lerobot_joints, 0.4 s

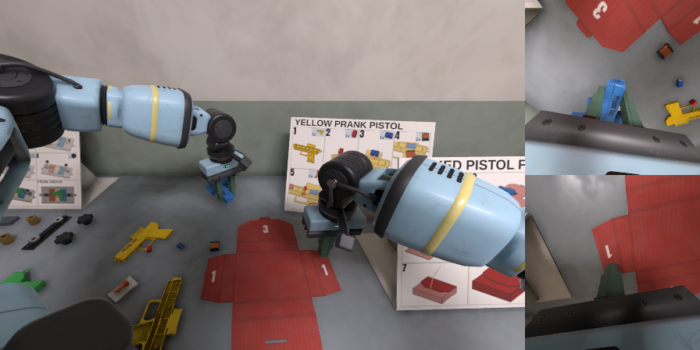R joints 127 1 -92 73 -86 89 -142, 536 56 847, -1 1 -100, -56 83 1, 0. L joints -18 134 40 91 116 -72 98, 559 357 881, 0 1 -100, -93 37 1, 28. Torso joints 307. Base. Camera 223 44 1230, 74 41 -53, 49 -87 0
{"right_j1.pos": 126.7, "right_j2.pos": 0.9, "right_j3.pos": -92.1, "right_j4.pos": 72.9, "right_j5.pos": -85.9, "right_j6.pos": 88.8, "right_j7.pos": -142.0, "right_grip.pos": 0, "left_j1.pos": -18.5, "left_j2.pos": 134.4, "left_j3.pos": 40.3, "left_j4.pos": 90.8, "left_j5.pos": 116.5, "left_j6.pos": -71.6, "left_j7.pos": 97.7, "left_grip.pos": 25, "t1.pos": 307.5, "forward.pos": 0.0, "left.pos": 0.0, "turn_left.pos": 0.0}

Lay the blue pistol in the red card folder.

{"right_j1.pos": 126.7, "right_j2.pos": 2.5, "right_j3.pos": -92.0, "right_j4.pos": 68.9, "right_j5.pos": -85.9, "right_j6.pos": 89.3, "right_j7.pos": -147.1, "right_grip.pos": 0, "left_j1.pos": -18.6, "left_j2.pos": 133.5, "left_j3.pos": 43.2, "left_j4.pos": 96.9, "left_j5.pos": 114.1, "left_j6.pos": -71.7, "left_j7.pos": 78.6, "left_grip.pos": 16, "t1.pos": 307.5, "forward.pos": -0.1, "left.pos": -0.1, "turn_left.pos": 0.0}
